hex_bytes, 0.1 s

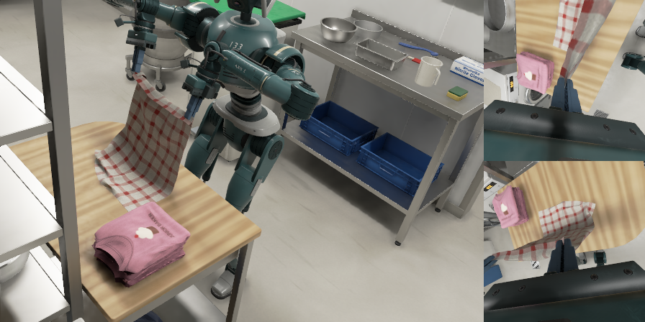R -247 750 1503, -9 89 -45, -64 29 71, 2. L -49 783 1302, -29 92 -27, 66 39 63, 2. Base. Camera 1892, 8 58 81, 99 -14 0

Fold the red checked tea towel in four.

79E82084C8067A581DFFF80386C84C7927F8802FF4800800800
